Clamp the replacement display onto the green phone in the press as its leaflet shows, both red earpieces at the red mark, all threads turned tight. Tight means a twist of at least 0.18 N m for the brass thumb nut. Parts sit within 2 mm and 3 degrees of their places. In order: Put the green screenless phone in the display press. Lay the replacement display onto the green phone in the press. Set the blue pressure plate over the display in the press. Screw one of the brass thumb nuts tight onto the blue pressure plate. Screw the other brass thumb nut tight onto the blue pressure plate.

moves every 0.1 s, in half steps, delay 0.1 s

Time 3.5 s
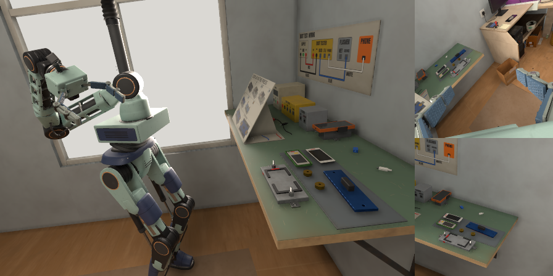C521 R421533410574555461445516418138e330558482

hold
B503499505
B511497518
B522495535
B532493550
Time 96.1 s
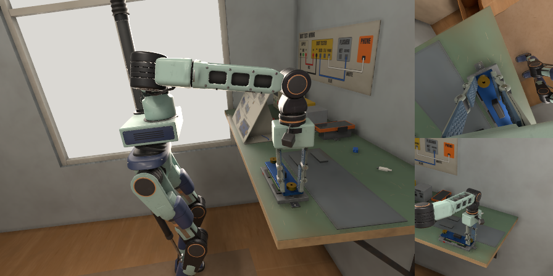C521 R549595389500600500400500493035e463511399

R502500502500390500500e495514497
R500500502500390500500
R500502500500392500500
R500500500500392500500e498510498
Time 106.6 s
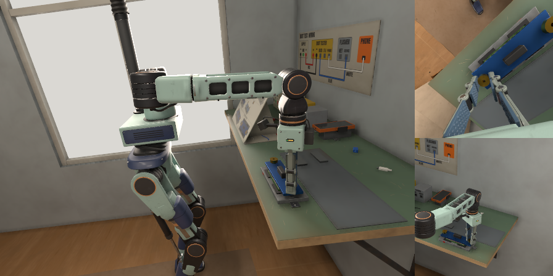C521 R549596389500600500541500591025e462521398

R499502496500546500500
R499502496500586500500e500500500
R500502498500604500500
R500502498500608500500
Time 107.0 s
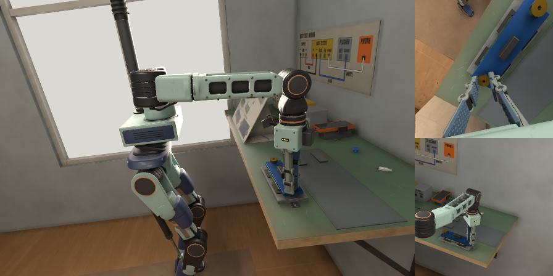C521 R549596389500600500575500566025e462520398

R500502498500608500500e500496500
R500502498500608500500
R500502498500608500500
R500502498500606500490e498496500
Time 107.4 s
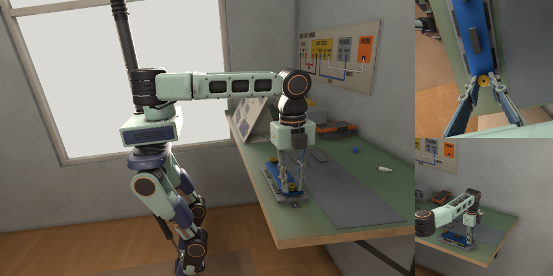C521 R549596389500600500600500491025e462518398

R500502498500608500500
R500502498500608500500
R500502498500608500500e498496500
R500504498500606500500
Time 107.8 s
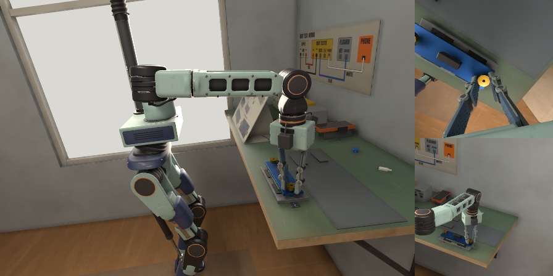C521 R549596389500600500562500421025e462517398

R500504498500608500500
R500504498500606500500e498496500
R500504498500606500500
R499504496500608500500
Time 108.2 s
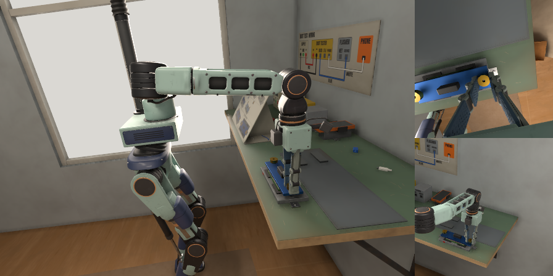C521 R549596389500600500486500401025e462515398

R501504496500610500500e500490502
R499504496500608500500
R499504496500606500500e502490502
R499504496500604500500
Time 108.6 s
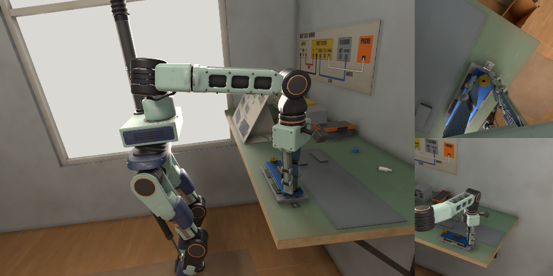C521 R549596389500600500418500443025e463512399

R499504496500592500500e504494501
R499504496500576500500
R499504496500560500500
R499504496500544500500
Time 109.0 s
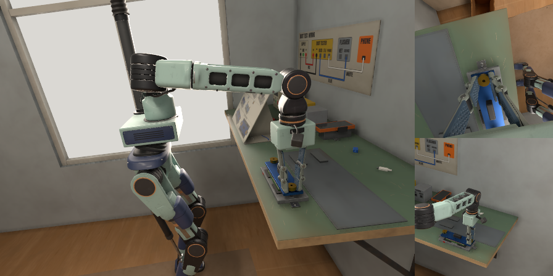C521 R549596389500600500400500503025e463510399

R499504496500524500500
R499504496500510500500
hold
hold
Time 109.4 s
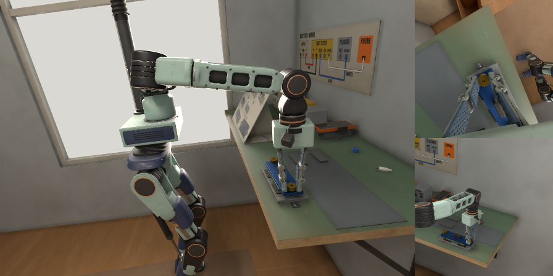C521 R549596389500600500401500517025e463510399

R500500500500500500500
hold
hold
hold
R500500498500500500513
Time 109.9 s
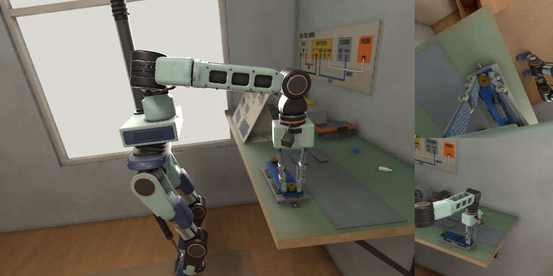C521 R549596389500600500401500517025e463510399

hold
hold
R500502502
R500496500
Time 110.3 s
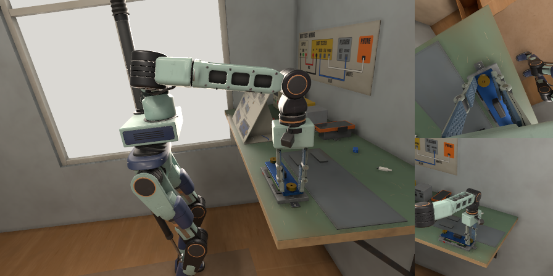C521 R549595389500600500401500517038e463510399

R500480500500502500500
R500462498496494499508
R500454498491474498500
R500458498487456499514
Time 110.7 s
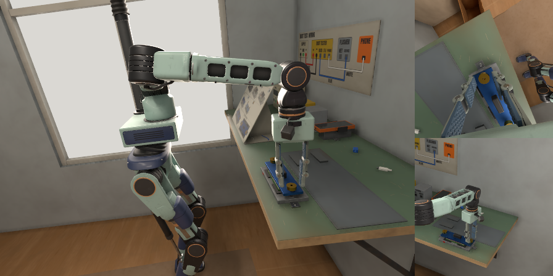C521 R549589389501600497400501509046e462505400

R502464498485448497500e482478502
R500470500485446495509e471486498
R500470500484446493500
R502470500486450491500
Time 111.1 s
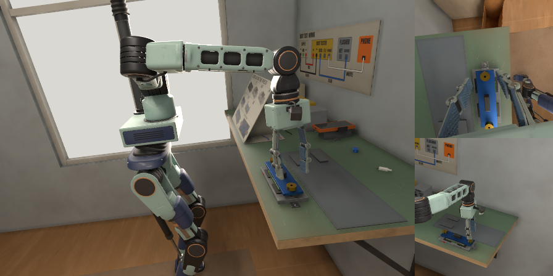C521 R549581388508599486405503468061e456501400

R502470500490456492500
R500472498492466493500
R500474500495478495500
R502478502497486497500
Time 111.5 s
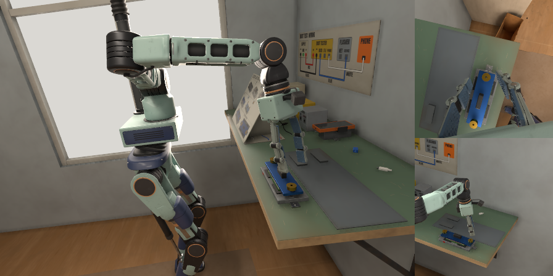C521 R549575388517597483417505444061e450498401

R500490500
hold
hold
hold
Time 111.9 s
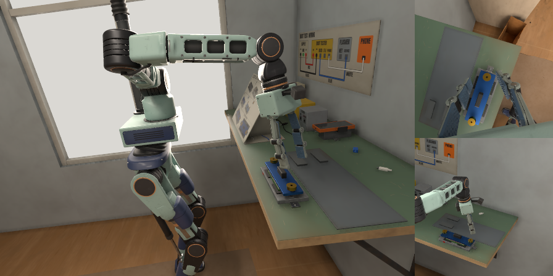C521 R549573388518597483419505442060e449497401

hold
hold
hold
hold
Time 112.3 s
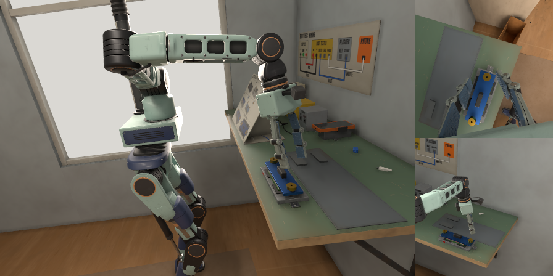C521 R549574388518597483419505442060e449497401

hold
hold
hold
hold
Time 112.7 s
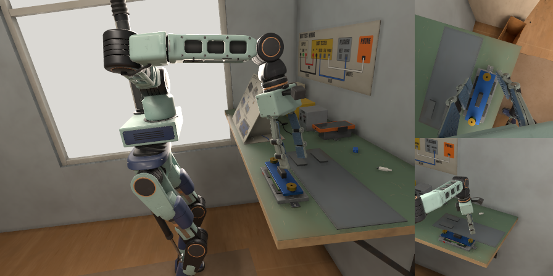C521 R549574388518597483419505442060e449497401

done
